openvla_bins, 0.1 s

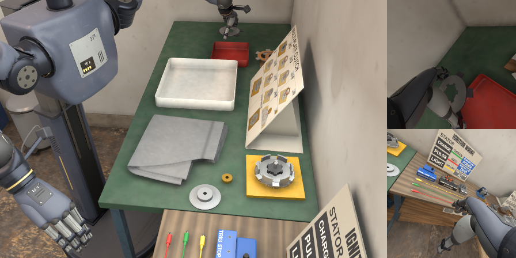R -275 212 769, 4 76 65, 87 30 -39, 96, tips 15 -12 123, 21 106 124, 4 106 125, -13 107 122, -28 104 102. L 173 -460 1691, -5 72 69, -39 62 -68, 96, tips 14 20 119, 21 -117 117, 5 -116 120, -12 -112 119, -28 -108 100. Camera 1705, -4 -76 -65

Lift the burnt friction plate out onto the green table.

128 128 128 128 128 128 255 128 128 128 128 128 128 128 128 128 128 128 128 128 128 128 128 124 132 128 126 126 255 128 128 128 128 128 128 128 128 128 128 128 128 128 128 128
